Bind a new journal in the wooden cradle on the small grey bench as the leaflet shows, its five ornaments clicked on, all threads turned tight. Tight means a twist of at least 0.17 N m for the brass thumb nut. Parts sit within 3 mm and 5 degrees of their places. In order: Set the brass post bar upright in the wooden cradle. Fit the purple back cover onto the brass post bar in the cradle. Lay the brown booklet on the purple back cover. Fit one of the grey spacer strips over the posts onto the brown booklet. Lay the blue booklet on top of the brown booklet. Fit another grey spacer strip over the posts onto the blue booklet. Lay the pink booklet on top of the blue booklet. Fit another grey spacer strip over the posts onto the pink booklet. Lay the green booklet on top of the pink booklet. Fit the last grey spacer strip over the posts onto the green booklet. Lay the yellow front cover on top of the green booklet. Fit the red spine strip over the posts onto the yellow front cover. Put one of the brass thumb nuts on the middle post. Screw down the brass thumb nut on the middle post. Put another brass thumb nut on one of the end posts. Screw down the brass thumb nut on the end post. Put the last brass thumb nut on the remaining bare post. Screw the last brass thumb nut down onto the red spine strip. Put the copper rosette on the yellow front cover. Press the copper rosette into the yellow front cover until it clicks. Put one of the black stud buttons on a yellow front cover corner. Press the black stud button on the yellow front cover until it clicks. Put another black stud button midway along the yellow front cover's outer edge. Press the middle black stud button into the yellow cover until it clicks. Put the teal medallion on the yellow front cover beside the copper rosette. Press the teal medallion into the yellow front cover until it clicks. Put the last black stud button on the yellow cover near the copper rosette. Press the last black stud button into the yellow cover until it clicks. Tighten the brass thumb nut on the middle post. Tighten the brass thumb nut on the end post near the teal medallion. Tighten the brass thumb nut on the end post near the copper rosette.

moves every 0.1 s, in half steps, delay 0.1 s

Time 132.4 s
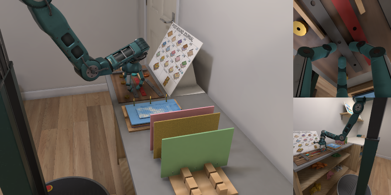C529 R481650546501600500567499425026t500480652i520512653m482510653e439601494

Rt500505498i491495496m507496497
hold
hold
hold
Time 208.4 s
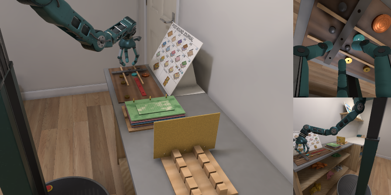C529 R472637599501600500524500403043t500470652i526515652m474515652e442582525

R521532499t500501500i499500500m501500500
R518532500t500507498i491495497m509495497
R511530501t500501500i498499500m501499500
R506526501t500505499i494496498m506496498
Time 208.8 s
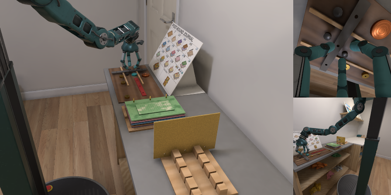C529 R476643599500600500524500403034t500475652i522513652m478513652e444579527

R502522501t500497501i502501501m497502501
R500516500i502501501m498501501
Rt500497501
Ri502501501
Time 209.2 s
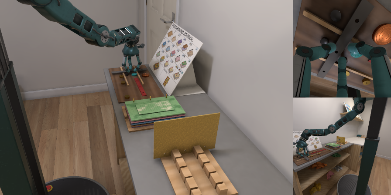C529 R477648599500600500524500403030t500476652i520511651m480512651e445577528

R501502498
hold
hold
hold
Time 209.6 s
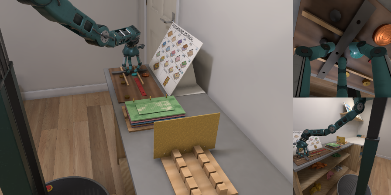C529 R477648599500600500524500403032t500475652i521512652m479512652e445577528

hold
R497498501
R497496501
hold
hold
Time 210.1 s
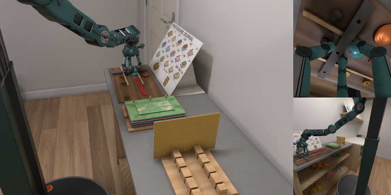C529 R476648599500600500524500403032t500475652i521512652m479512652e445577528

hold
R500502500
Rt500503500i498499500m502499500
Rt500505500i496498500m503498500
Rt500505500m504498500
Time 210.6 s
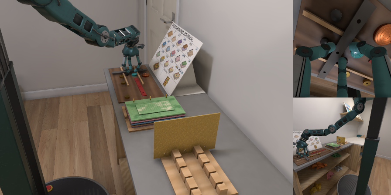C529 R476648599500600500524500403031t500476653i521512652m480512652e445577528

Rt500500499i496497500m504498500
Rt500499500i495497500m504498500
Ri495497500m505497500
Rt500504499i497498498m503498499
Rt500508497i494497496m506497496
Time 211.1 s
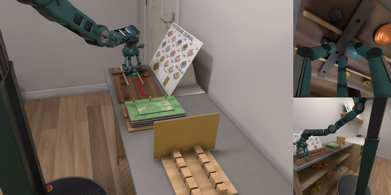C529 R476648599500600500524500403025t500476653i516509653m484509653e445577528

hold
Rt500508497i495497497m505497497
Rt500506498
Rm503498499
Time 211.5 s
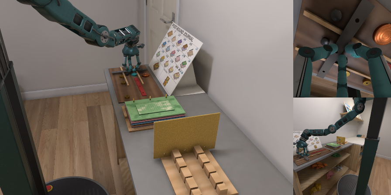C529 R476648599500600500524500403016t500481651i513508650m487508650e445577528

hold
hold
R500502500
R500500500
hold
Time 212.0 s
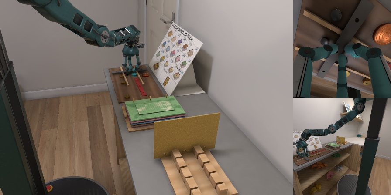C529 R476648599500600500524500403016t500481651i513507650m487507650e445577528

R500498500
hold
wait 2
R502496501
R500490500
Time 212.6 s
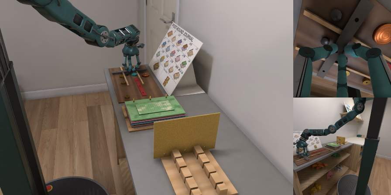C529 R476647599500600500524500403015t500481651i512507650m488507650e445577528

R501482498
R501470498
R500460500
R500470500
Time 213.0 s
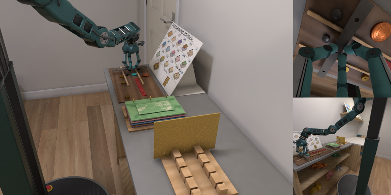C529 R477643599500600500524500403015t500481651i512507650m488507650e445578527

hold
hold
hold
R500496500
R500484500e500484500
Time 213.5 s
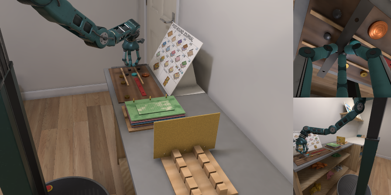C529 R477640599500600500524500403015t500481651i512507650m488507650e445579527

R500468500e500466500
R500452500e500454500
R500444500e500454500
R500446500e500456500
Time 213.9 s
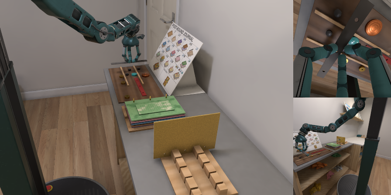C529 R477632599500600500524500403015t500481651i512507650m488507650e445573527

R500454500e500458500
R500460500e500458500
R500460500e500458500
R500462500e500458500
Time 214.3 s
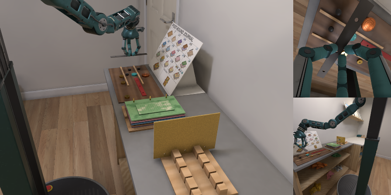C529 R477623599500600500524500403015t500481651i512507650m488507650e445564527

R500470500e500458500
R500484500e500470500
hold
hold
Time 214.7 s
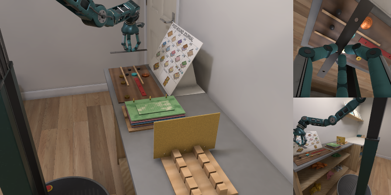C529 R477618599500600500524500403015t500481651i512507650m488507650e445556527

hold
hold
R518506448499500502500
R537516398498498504500
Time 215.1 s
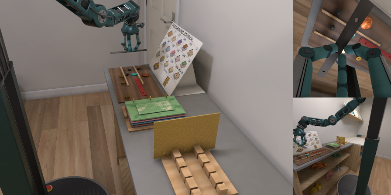C529 R477618599500600500524500403015t500481652i512507650m488507650e445556527

R547522369500498504500
R546520371500498504500
R544520370
R541518372
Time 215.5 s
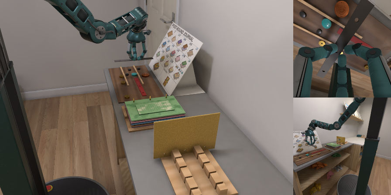C529 R486622573497600500525501403015t500481652i512507650m488507650e445568511

R538518373
R538516373500500500500
R537516371
R535514370500500500500
